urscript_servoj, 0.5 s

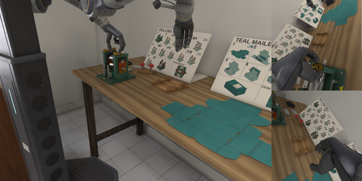R joints 106 99 -90 115 108 -50 -16, 375 -374 246, 0 0 -100, 94 35 0, 44, tips 15 17 124, 22 76 126, 4 76 126, -13 76 121, -27 78 109. L joints 32 104 -108 117 73 -35 35, 375 -7 184, 0 1 -100, -48 88 1, 31, tips 15 -23 125, 24 -70 126, 7 -70 125, -10 -41 66, -21 -39 60. Torso joints 588. Base. Camera -405 -717 411, 74 54 -41, 59 -81 0
servoj([1.8536, 1.7336, -1.5670, 2.0021, 1.8850, -0.8760, -0.2785]) # right
rq_move(139) # right
set_thumb([0.015, 0.017, 0.124]) # right
set_index([0.022, 0.076, 0.126]) # right
set_middle([0.004, 0.076, 0.126]) # right
set_ring([-0.013, 0.076, 0.121]) # right
set_little([-0.027, 0.078, 0.109]) # right
servoj([0.5503, 1.8119, -1.8806, 2.0442, 1.2753, -0.6168, 0.6144]) # left
rq_move(171) # left
set_thumb([0.015, -0.023, 0.125]) # left
set_index([0.024, -0.070, 0.126]) # left
set_middle([0.007, -0.070, 0.125]) # left
set_ring([-0.010, -0.041, 0.066]) # left
set_little([-0.021, -0.039, 0.060]) # left
set_torso([0.588])
set_base([0.000, 0.000, 0.0000])

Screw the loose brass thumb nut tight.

set_index([0.021, 0.077, 0.126]) # right
servoj([0.2571, 1.6588, -1.7807, 2.1011, 0.8915, -1.4436, 1.7778]) # left
rq_move(172) # left
set_middle([0.007, -0.069, 0.125]) # left
set_ring([-0.010, -0.041, 0.065]) # left
set_little([-0.021, -0.039, 0.059]) # left
set_base([0.000, 0.000, 0.0001])
